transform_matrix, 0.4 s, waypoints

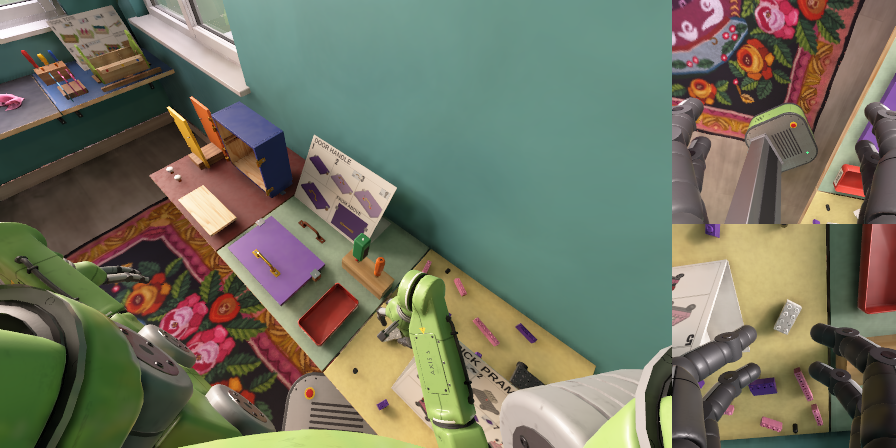R 293 -146 203, -1 0 -100, 71 70 -1, 43, tips 18 -29 146, 18 30 146, -18 29 146, -18 -30 146. L 268 551 328, 0 0 -100, 90 -44 0, 126, tips 18 74 147, 18 -74 147, -18 -74 147, -18 74 147. Base. Camera 102 7 955, 56 4 -82, 8 -100 0
right matrix: -0.700 0.714 -0.009 0.293 0.714 0.700 -0.001 -0.146 0.005 -0.007 -1.000 0.203; gripper: 0.043; thumb: 0.018 -0.029 0.146; index: 0.018 0.030 0.146; middle: -0.018 0.029 0.146; ring: -0.018 -0.030 0.146
left matrix: 0.441 0.898 0.000 0.268 0.898 -0.441 -0.002 0.551 -0.002 0.001 -1.000 0.328; gripper: 0.126; thumb: 0.018 0.074 0.147; index: 0.018 -0.074 0.147; middle: -0.018 -0.074 0.147; ring: -0.018 0.074 0.147
base: 0.000 0.000 0.000

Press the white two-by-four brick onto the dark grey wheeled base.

right matrix: -0.297 0.955 -0.002 0.316 0.955 0.297 0.003 -0.164 0.004 -0.001 -1.000 0.061; thumb: 0.018 -0.030 0.146; middle: -0.018 0.030 0.146
left matrix: 0.441 0.898 -0.001 0.269 0.898 -0.441 -0.002 0.551 -0.002 0.000 -1.000 0.328
